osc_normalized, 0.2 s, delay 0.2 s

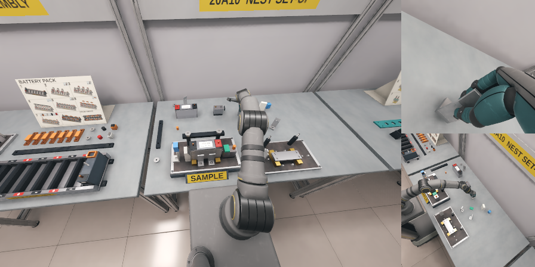R 668 -191 59, 0 -1 -100, 76 -65 0, 0, tips 14 33 105, 19 44 105, 3 45 105. Base. Head -6 53. Camera 14 151 691, 60 -6 -80, -10 -100 0

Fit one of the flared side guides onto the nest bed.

[-0.069, -0.037, 0.095, 0.000, 0.001, 0.036, 1.00, 0.000, 0.000, 0.000, 0.000, 0.000, 0.000, 0.000, 0.000, 0.000, 0.000, 0.000, 0.000, 0.000, 0.000]
